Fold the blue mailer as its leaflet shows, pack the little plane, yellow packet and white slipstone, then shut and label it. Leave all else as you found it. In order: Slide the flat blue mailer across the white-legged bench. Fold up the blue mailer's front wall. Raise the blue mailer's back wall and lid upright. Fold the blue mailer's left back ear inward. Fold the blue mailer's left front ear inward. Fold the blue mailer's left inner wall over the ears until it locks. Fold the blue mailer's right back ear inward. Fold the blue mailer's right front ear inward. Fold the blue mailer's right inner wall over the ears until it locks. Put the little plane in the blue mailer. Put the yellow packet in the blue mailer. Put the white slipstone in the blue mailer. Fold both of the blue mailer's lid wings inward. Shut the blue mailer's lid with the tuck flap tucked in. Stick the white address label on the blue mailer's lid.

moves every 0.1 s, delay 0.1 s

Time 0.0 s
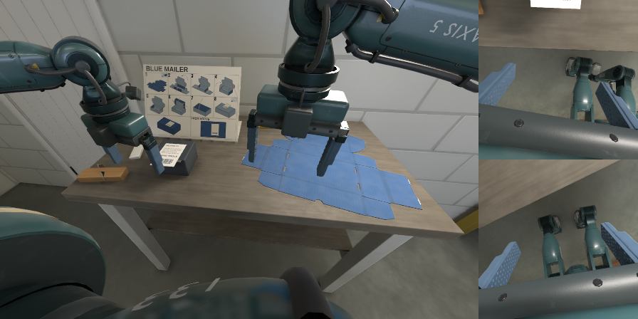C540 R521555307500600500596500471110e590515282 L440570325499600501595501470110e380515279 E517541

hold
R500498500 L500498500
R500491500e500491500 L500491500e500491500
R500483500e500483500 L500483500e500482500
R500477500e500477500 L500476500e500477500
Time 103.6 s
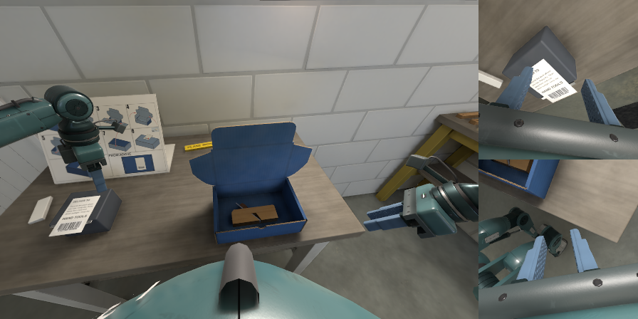C543 R576598298451585517567525570033e634530226 L401594325483597481574500432067e374543267 E500543

B513504424
B513504422
B513504421
B513503423
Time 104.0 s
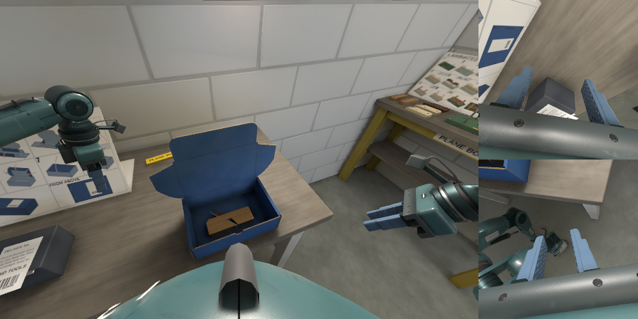C543 R576598298450585517567525570033e634530226 L401594325483597481574500432067e373543266 E500543

B512503427
B511503434
B509503442
B508503451
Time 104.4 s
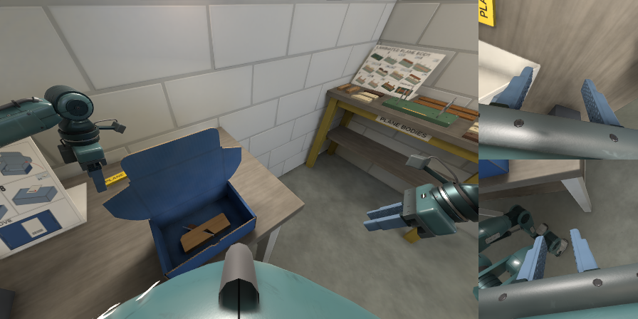C543 R576598298450585517567525570033e634530225 L401594325483597481574500432067e374543267 E500543

B506502462
B504501474
B502501487
hold
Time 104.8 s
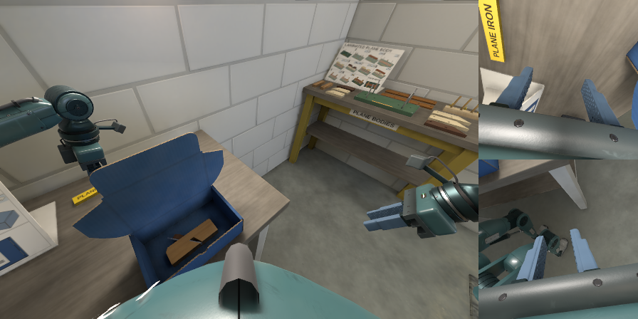C543 R576598298450585517567525570033e634530223 L401594325483597481574500432067e374543269 E500543

hold
hold
hold
hold
hold
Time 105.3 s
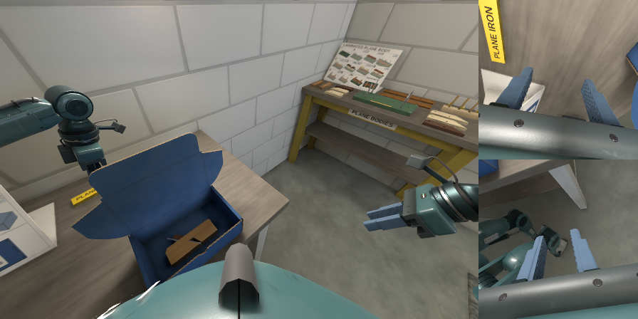C543 R576598298450585517567525570033e634530223 L401594325483597481574500432067e374543270 E500543

L482509508
L465518516
L456523520
L456523520
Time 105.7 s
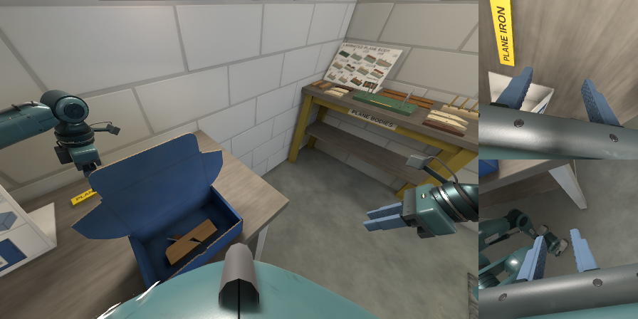C543 R576598298450585517567525570033e634530223 L391599329483597480574499433067e374544270 E500543

L456522520501499500500
L457522519
L456522520
L459521519
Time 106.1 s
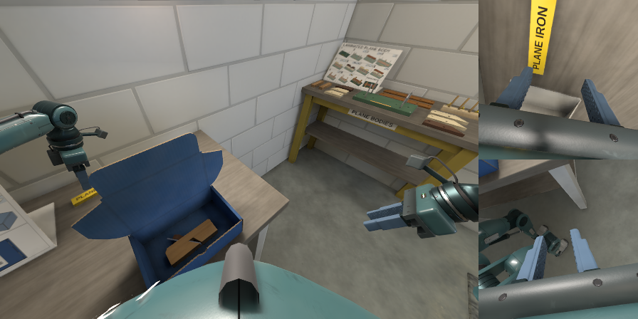C543 R576598298450585517567525570033e634530223 L372608337483597480574499433067e376547273 E500543

L475513512
L491505504
hold
hold
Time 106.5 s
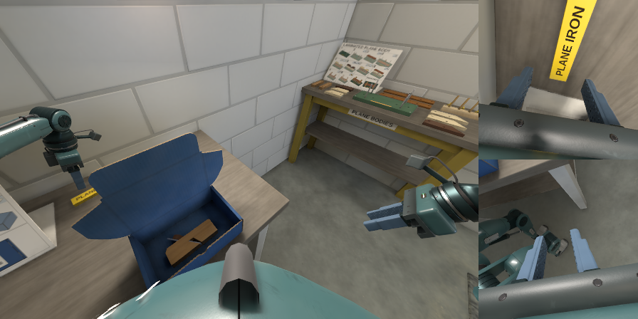C543 R576598298451585517567525570033e634530223 L363613341483597481574500433067e379549277 E500543

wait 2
L500499501
R499500501
L500500501
hold
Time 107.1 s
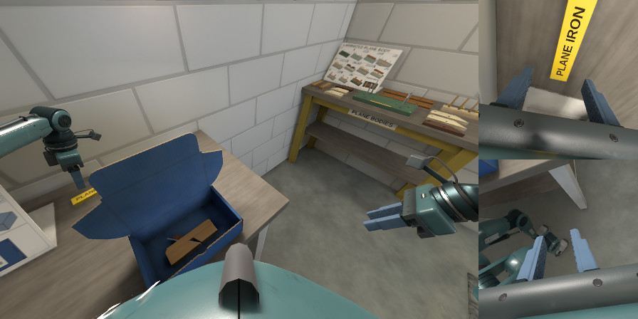C543 R576598298450585517567525570033e634531223 L363613341483597481574500433067e379549278 E500543

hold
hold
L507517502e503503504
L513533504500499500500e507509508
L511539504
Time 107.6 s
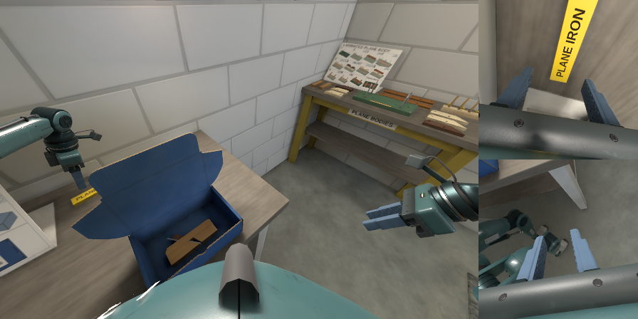C543 R576598298451585517567525570033e634531224 L365617342483597481574500433067e381551279 E500543

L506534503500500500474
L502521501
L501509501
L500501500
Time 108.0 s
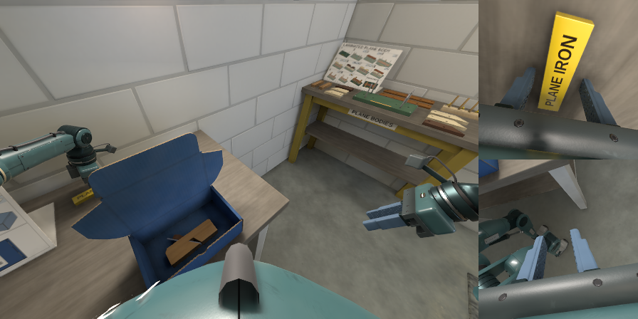C543 R576598298451585517567525570033e634531223 L368629343483597481574500433056e383555281 E500543

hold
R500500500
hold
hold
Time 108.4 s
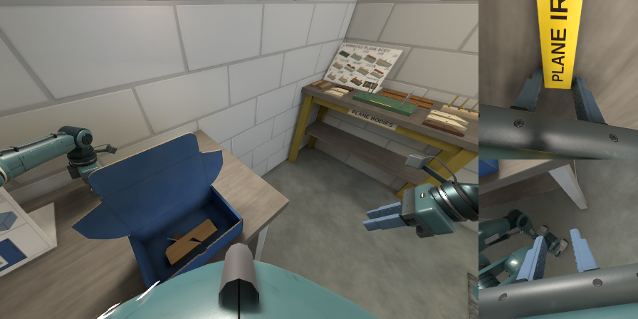C543 R576598298450585517567525570033e634531223 L367629343483597481575500433041e383555281 E500543

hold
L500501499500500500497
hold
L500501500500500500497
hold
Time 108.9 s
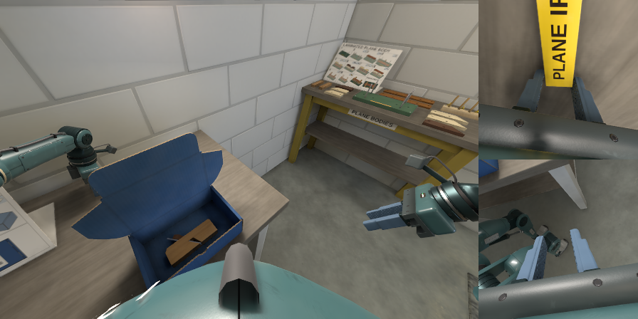C543 R576598298450585517567525570033e634531223 L367629343482597481575501433038e383555281 E500543

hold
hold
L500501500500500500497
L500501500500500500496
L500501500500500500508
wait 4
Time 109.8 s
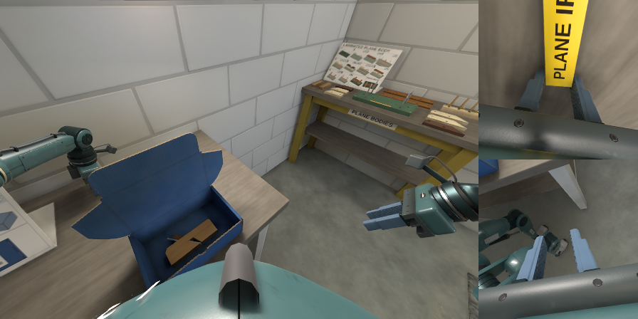C543 R576598298450585517567525570033e634531223 L368629343483597481575500433035e383555281 E500543

L499497500500500500529
L500493502500499499500
L505493510502496498500
L512497518505494496500
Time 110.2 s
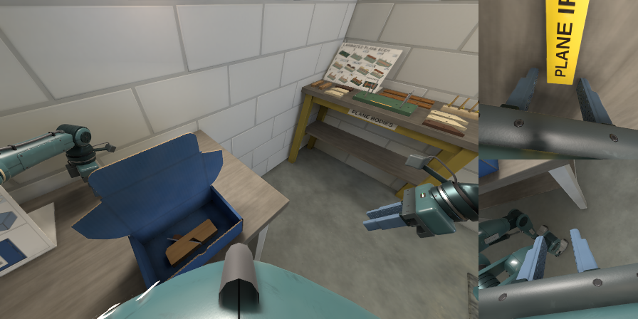C543 R576598298451585517567525570033e634531223 L368627343484597481575500434057e383555281 E500543

L515500522506493495500
L515500523506492495500
L515500523506492495500
L514500522506493496500
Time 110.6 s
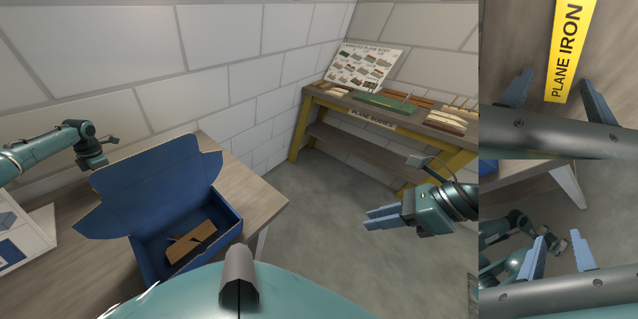C543 R576598298451585517567525570033e634531223 L374627353492599488582500443064e387556286 E500543

L509500513504495498500
L504500505502498499500
L500500500
hold
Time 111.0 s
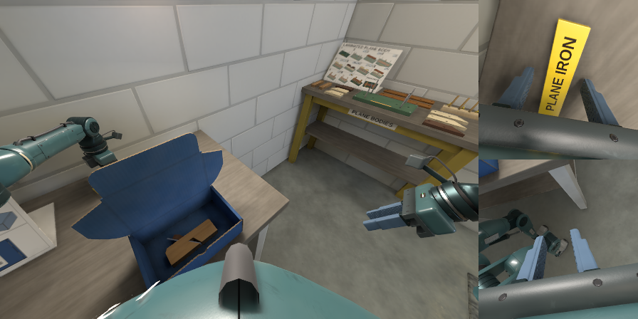C543 R576598298451585517567525570033e634531223 L377627357496600493585500448064e390557289 E500543

hold
hold
L500504500500500500477
L500508500
hold
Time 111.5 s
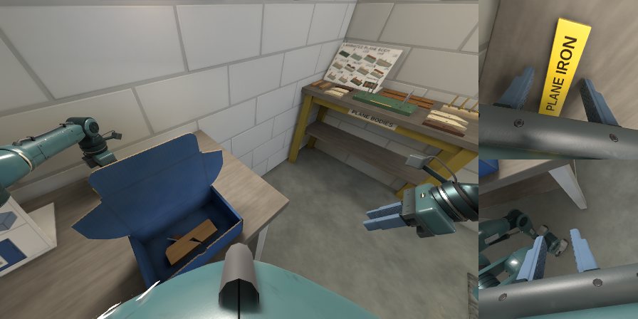C543 R576598298450585517567525570033e634531223 L377628357496600493585500448054e390557289 E500543

L500502500
hold
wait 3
L500500500500500500497
hold
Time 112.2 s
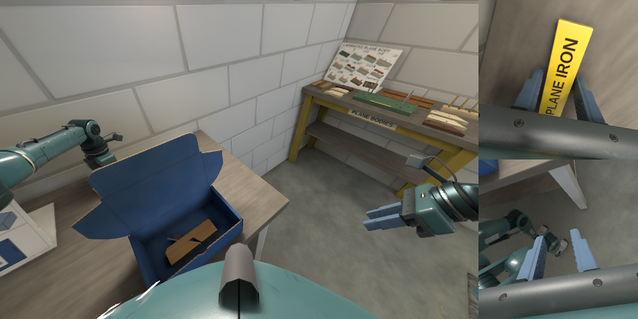C543 R576598298450585517567525570033e634531223 L377629357496600493585500448041e390558289 E500543

hold
L500500500500500500497
hold
L500500500500500500497
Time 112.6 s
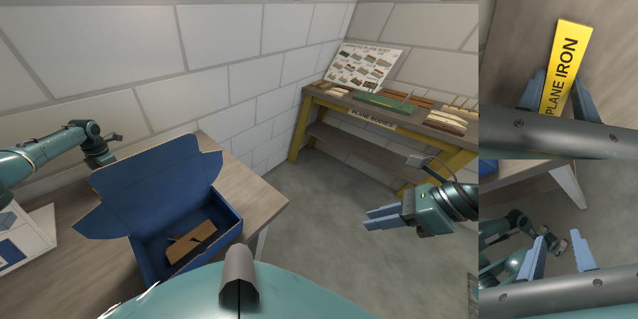C543 R576598298450585517567525570033e634531223 L377629357496600493585500448035e390558289 E500543

hold
hold
hold
L500500500500500500497
L500500500500500500496
L500500500500500500508
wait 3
L502489498
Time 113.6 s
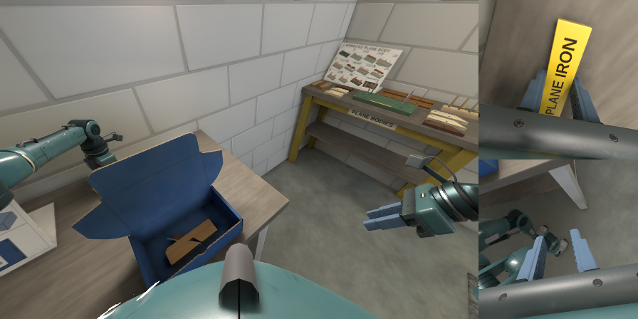C543 R576598298450585517567525570033e634531223 L377629357496600493585500448033e390558289 E500543

L504476495
L508467489500501500500e481481483
L513465482500503500500
L519464474499504500500
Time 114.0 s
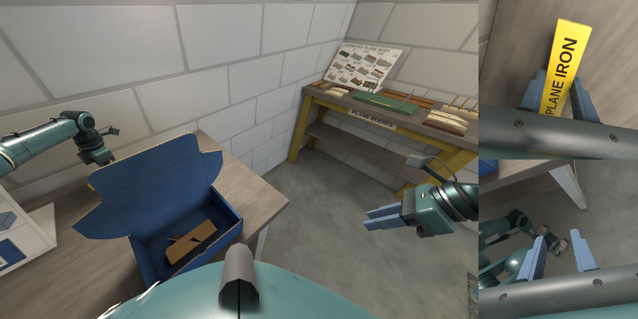C543 R576598298450585517567525570033e634531223 L379619354495600493585500447033e386553285 E500543

L523464469499505500500
L524464467500505500500
L524464466499505499500
L525464466499506499500
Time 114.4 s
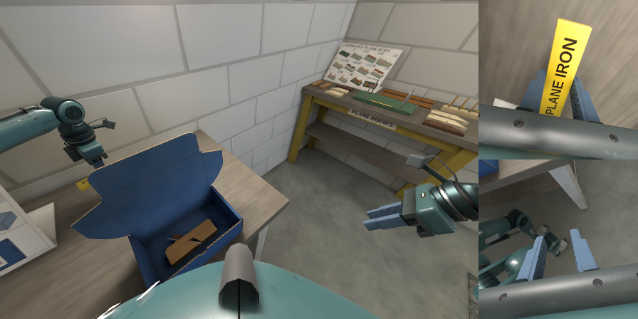C543 R576597298450585517567525570033e634531223 L390602340495600494580501440033e375546271 E500543

L523467469499506500500
L514479481
L506492493
hold
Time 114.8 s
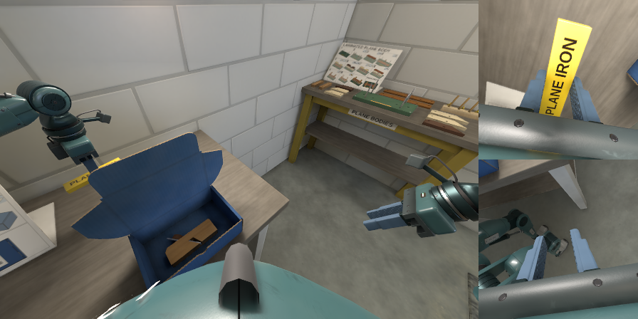C543 R576597298450585517567525570033e634531223 L397593331494600493577500436033e372543266 E500543

hold
B500500501
B498499507
B494496517
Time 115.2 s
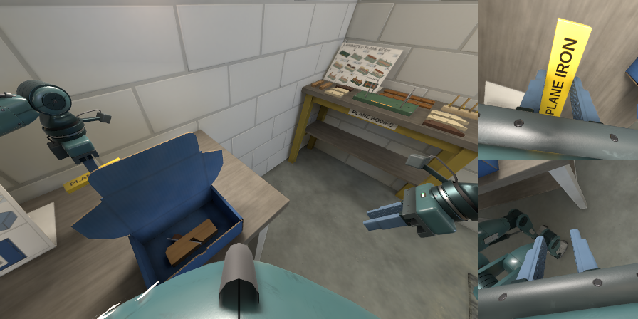C543 R576597298450585517567525570033e634531223 L397593331494600493577500436033e372543266 E500543

B489493530
B485491543
B481489554
B479486563
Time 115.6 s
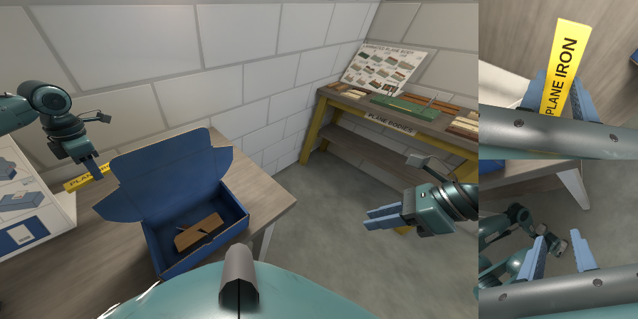C543 R576597298450585517567525570033e633531221 L397593331494600493577500436033e373543270 E500543

B476484570
B475483574
B474483577
B474482579
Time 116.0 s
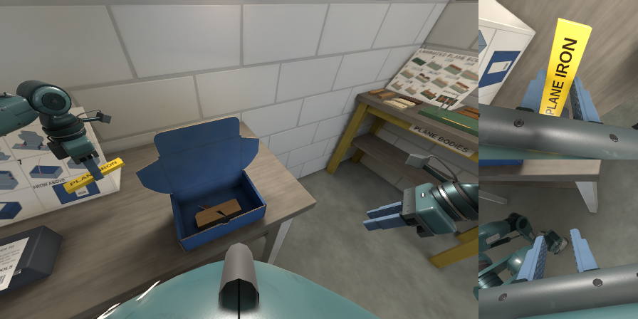C543 R576597298451585517567525570033e634531223 L397593331494600493577500436033e372543266 E500543

B474483576
B476484572
B478485567
B480487559
